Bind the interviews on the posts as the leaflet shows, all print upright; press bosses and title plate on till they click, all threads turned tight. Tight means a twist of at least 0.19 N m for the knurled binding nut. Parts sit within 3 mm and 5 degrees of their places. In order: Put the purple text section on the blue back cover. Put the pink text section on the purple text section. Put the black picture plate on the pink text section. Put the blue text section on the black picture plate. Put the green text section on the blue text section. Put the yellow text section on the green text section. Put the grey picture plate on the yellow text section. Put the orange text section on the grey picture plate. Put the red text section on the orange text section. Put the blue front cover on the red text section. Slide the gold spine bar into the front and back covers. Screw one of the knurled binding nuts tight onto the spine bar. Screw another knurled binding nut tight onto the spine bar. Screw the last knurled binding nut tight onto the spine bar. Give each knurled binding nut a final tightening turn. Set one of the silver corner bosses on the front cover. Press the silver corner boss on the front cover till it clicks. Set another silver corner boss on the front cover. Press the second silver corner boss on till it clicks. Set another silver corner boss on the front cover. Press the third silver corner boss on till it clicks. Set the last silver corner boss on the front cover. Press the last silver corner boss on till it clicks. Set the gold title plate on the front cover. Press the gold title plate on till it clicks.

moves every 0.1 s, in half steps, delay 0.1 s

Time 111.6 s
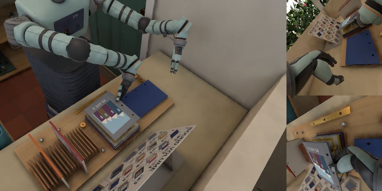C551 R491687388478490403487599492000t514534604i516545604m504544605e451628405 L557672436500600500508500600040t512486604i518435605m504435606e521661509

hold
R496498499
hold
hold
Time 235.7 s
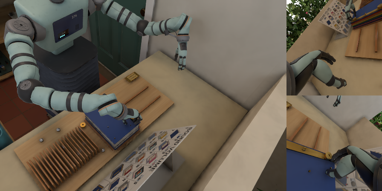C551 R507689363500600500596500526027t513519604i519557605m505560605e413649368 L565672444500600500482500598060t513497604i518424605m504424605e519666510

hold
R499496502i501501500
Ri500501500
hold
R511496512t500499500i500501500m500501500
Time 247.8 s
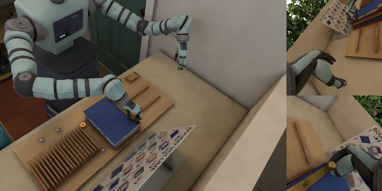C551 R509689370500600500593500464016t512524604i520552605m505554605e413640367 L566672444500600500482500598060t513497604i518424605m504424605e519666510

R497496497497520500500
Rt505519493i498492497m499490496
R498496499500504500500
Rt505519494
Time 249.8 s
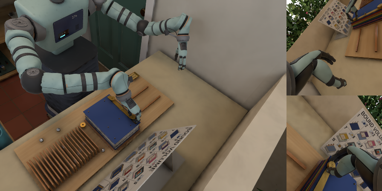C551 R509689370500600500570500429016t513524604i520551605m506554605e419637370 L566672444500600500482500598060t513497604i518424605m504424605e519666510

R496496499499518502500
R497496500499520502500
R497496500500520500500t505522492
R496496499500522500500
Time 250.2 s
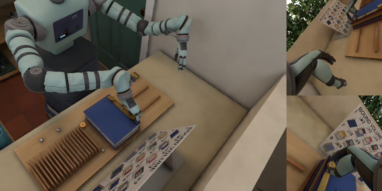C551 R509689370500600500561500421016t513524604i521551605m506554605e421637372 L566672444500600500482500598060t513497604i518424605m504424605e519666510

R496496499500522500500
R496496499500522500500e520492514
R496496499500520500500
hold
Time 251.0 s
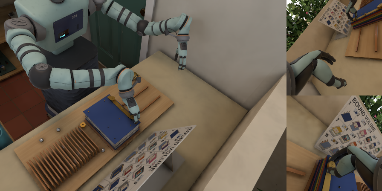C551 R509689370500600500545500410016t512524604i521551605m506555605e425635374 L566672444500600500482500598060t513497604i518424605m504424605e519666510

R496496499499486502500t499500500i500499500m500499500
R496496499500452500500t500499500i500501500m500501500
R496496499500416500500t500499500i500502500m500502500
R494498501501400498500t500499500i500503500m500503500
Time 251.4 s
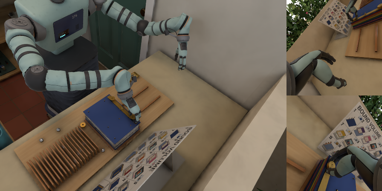C551 R509689370499600500566500425019t513522605i521553606m506555605e422636372 L566672444500600500482500598060t513497604i518424605m504424605e519666510

R496498499501396498500t500498500i500503500m500503500
R497496500500394500500t500495500i499506500m500504500
R499496502500394500500t500496500i499506499
R500496500501394498500t500498500
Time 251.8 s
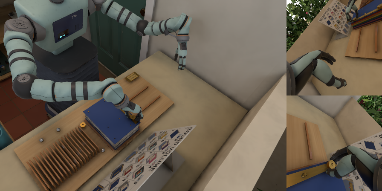C551 R509689369498600499600502494027t513519605i521558606m506559605e412641367 L565672444500600500482500598060t513497604i518424605m504424605e519666510

R499496502503402497500i499501500
R499496504503440497500
R499496504501480498500i500499500
hold
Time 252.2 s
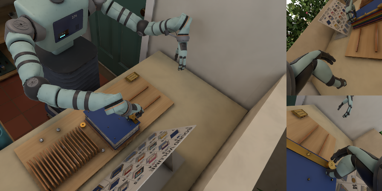C551 R509689369500600500587500549030t513518605i520561605m506561605e418648371 L566672444500600500482500598060t513497604i518424605m504424605e519666510

R496496502500500500500
hold
hold
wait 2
R499496502t500505500i500496500m500495500
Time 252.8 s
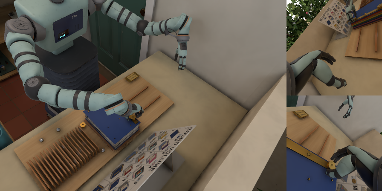C551 R509689369500600500587500549030t513518605i520560605m506561605e418648371 L566672444500600500482500598060t513497604i518424605m504424605e519666510

hold
R499496502t500505500i500496500m500495500
R499496502497504500500t500505500i500496500m499495500
R497496503498516499500t500499500i500496500
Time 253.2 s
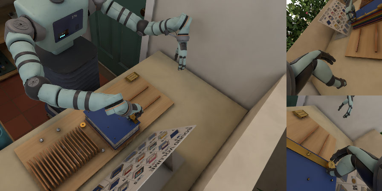C551 R509689369500600500587500549021t513522605i520556605m506556605e419648371 L565672444500600500482500598060t513497604i518424605m504424605e519666510

R497496503500528500500t500501499i500500501m500499499
R497496503500534500500t501511497i499497499m500496498
R497496500501534498500t502521493i499493497m500492496
R499496502501526498500t503526490i498489495m499489495
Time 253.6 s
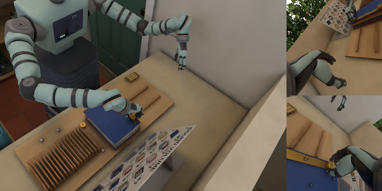C551 R509689369500600499596500529018t512523604i520554605m505553605e415646369 L565672444500600500482500598060t513497604i518424605m504424605e519666510

R499496502500516500500t504522492i499491497m499491496
R499496504500510500500t504518494i499492498m500492497
R500496503500510500500t505520493i499491498m500491497
R500496503500510500500t506523492i498490497m500490496e504490501
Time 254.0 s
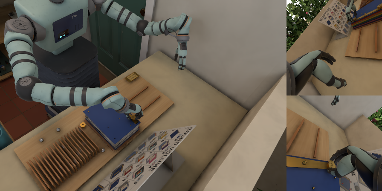C551 R509689369500600500599500517016t510525604i520553605m505553604e413645368 L565672444500600500482500598060t513497604i518424605m504424605e519666510

R497496503500510500500t506524491m499489496
R497496503500510500500
R500496503500510500500t507524490m499489495
R500496503500510500500
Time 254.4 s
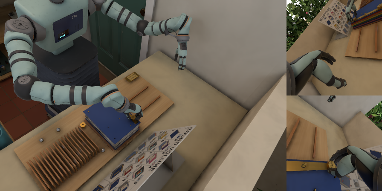C551 R509689369500600500600500509015t509525604i520553605m505552605e412643367 L565672444500600500482500598060t513497604i518424605m504424605e519666510

R499496502500510500500
R499496502500510500500t509524491
R500496503500512500500
R499496502497512500500
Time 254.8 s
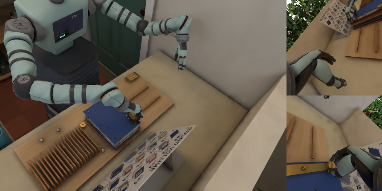C551 R509689369500600500600500502015t509525604i520553605m505553605e412642367 L565672444500600500482500598060t513497604i518424605m504424605e519666510

R499496502498510499500t511524490
R499496502500510500500
R499496502500512500500
hold
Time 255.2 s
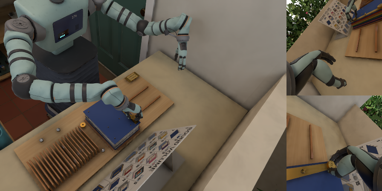C551 R509689369500600500600500494015t510525604i520553605m505553605e412641367 L565672444500600500482500598060t513497604i518424605m504424605e519666510

hold
Rt510524490i498489496
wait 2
R499496504500506500500
R499496504500512500500
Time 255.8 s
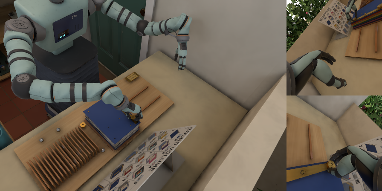C551 R509689369500600499600500491015t510525604i521553605m504552605e412641367 L565672444500600500482500598060t513497604i518424605m504424605e519666510

R499496504500514500500t511524490i497489496
R499496504500514500500
R501496506500514500500
R501496506500514500500
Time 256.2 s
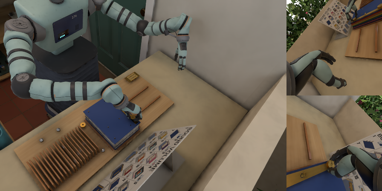C551 R509689369500600500598500482014t511525604i521554605m504551604e412640367 L565672444500600500482500598060t513497604i518424605m504424605e519666510

R501494506500516500500
R501494506500514500500
R501496506500508500500t512524490i497487495m501492496
hold
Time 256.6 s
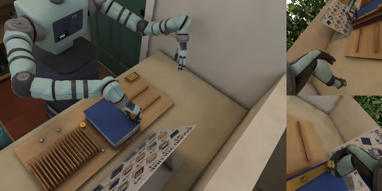C551 R509689369500600500596500472014t510525604i520554605m504550604e412639367 L565672444500600500482500598060t513497604i518424605m504424605e519666510

hold
hold
R499494507500506500500
R499494507500512500500
R502494507500514500500
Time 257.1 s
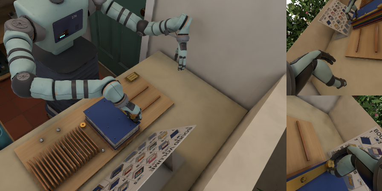C551 R509689369500600500595500470015t512525604i520555605m505551604e412639367 L565672444500600500482500598060t513497604i518424605m504424605e519666510

R502494507500516500500
R501494508500516500500
R502494507500514500500
R502494507500514500500
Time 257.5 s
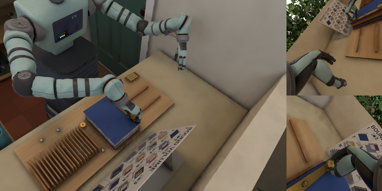C551 R509689369500600500592500460015t512525604i520555605m506550604e413638368 L565672444500600500482500598060t513497604i518424605m504424605e519666510

R502494507500514500500
hold
hold
R502494507500510500500
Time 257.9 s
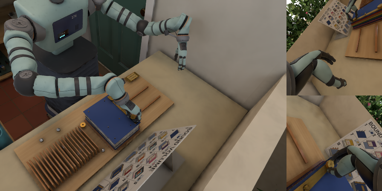C551 R509689369500600500588500453015t512525604i520555605m506550604e414638368 L565672444500600500482500598060t513497604i518424605m504424605e519666510

R501494508500518500500t512525490m499493497
R502494510498520499500
R505496509500522500500m499496498
R505496509500522500500
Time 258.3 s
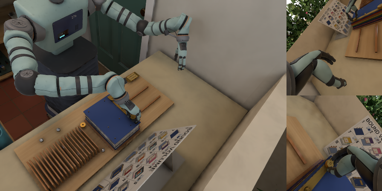C551 R508689368500600499582500443013t512526604i519555605m505548603e415637369 L565672444500600500482500598060t513497604i518424605m504424605e519666510

R505496509500520500500
R505496509501520498500
R505494509501520498500
R505494509500512500500t513523490m500498499
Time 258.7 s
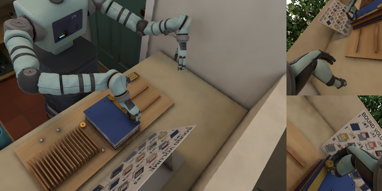C551 R508689368500600500573500431012t511527604i519554605m505548603e418636370 L565672444500600500482500598060t513497604i518424605m504424605e519666510

hold
hold
R505496509500498500500t508511497i499493498m500499500
R504496508500494500500t501500500i500499500m500499500
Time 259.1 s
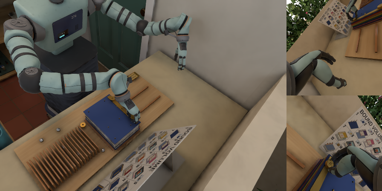C551 R508689368500600500569500428012t510527604i519554605m505548603e419636370 L565672444500600500482500598060t513497604i518424605m504424605e519666510

Rt500499500i500501500m500501500
Rt501499500i500502500m500502500
Rt501498500i500502500m500503500
Rt502498500i500503500m500504501
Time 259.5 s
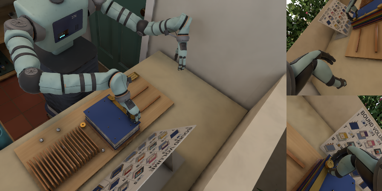C551 R508689368500600500571500429014t509525604i519556605m504548603e418636370 L565672444500600500482500598060t513497604i518424605m504424605e519666510

Rt503494500i500505500m501509501
R499496504500494500500t504494500m501510501
R497496503500464500500i501502500m501510501e485504493
R497498500500432500500t501499500i501499500m501504501
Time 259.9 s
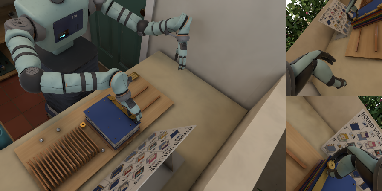C551 R509689370500600500572500431027t511519604i519560605m505557604e418636370 L566672444500600500482500598060t513497604i518424605m504424605e519666511

R497498500500418500500m500500501
R497498500500416500500
R498496499501416498500
R497496500501416498500
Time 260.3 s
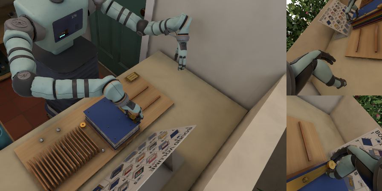C551 R509689370499600499598501481029t512518604i520560605m505561605e412639367 L565672444500600500482500598060t513497604i518424605m504424605e519666510

R497496500501416498500
R499496502501422498500
R497498503501450498500
hold
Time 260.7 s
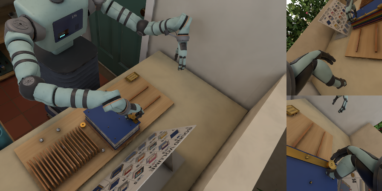C551 R509689369500600500591500542029t512518604i520560605m505560605e416646370 L565672444500600500482500598060t513497604i518424605m504424605e519666510

R497496503
hold
hold
hold
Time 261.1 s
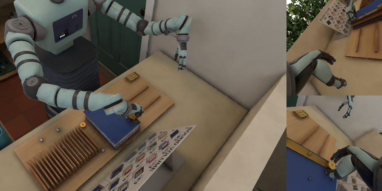C551 R509689370500600500587499549029t512518604i520560605m505560605e418647370 L565672444500600500482500598060t513497604i518424605m504424605e519666510

hold
R499496502499500502500t500501501i500499501m500497500
Rt500504501i500496501m500495500
R499498502i500496500m500495500
R499498502500502500500t500505500i500494500m500495500
